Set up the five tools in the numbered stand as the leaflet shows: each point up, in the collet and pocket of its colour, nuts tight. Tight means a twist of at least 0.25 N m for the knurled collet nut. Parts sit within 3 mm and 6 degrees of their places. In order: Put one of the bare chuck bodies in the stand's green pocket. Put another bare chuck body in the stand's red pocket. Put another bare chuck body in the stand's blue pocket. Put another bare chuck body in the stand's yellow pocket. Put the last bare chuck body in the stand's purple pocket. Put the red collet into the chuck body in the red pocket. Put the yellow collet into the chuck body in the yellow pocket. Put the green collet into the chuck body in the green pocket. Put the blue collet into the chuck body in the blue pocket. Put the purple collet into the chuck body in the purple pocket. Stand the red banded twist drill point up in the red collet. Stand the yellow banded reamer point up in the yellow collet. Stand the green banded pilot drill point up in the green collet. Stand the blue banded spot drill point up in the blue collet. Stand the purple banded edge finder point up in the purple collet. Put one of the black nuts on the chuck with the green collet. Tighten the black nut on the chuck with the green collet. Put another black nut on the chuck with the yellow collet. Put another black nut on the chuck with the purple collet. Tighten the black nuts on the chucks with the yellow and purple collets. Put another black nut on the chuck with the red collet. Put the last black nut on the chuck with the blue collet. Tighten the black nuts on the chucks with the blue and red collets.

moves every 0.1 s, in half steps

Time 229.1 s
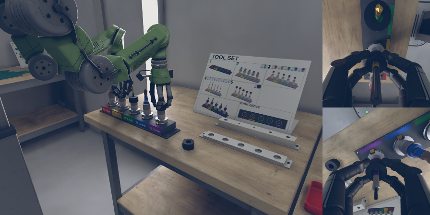C522 R497579450500600500470500595019t518483645i518517645m482517645r482483645e453532389 L451578491500600500437499422021t519518647i518481647m482480647r482519647e387538454

R499500497500608500500i503481492m503481492r503518492 L498498499t500495497i500510495m500511495r500490495
R499500497502608501500i503481492m503481492r503518493 Lt500489494i500518491m500520490r500481491
R499500497502608501500i503481492m503481492r503518493 Lt500486494i500521490m500522490r500479490
R499500497500608500500i503481492m503481492r503518493 Li500520491
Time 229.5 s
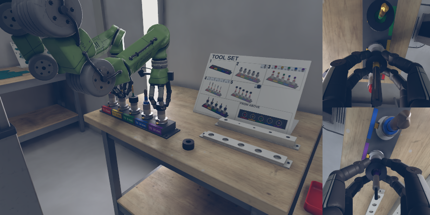C522 R497579450500600500547500588019t518483645i518517645m482517645r482483645e453534389 L451579491500600499438499421018t519517645i518483645m482483645r482517645e387538455

R499500497500608500500i503481492m503481492r503518493 Lt499488495m500519492
R499500497500610500500i503481492m503481492r503518493
R499500497500586500500t499507498i502490497m502490497r502509497
R499500497500542500500t500499500i500499500m500499500r500501500
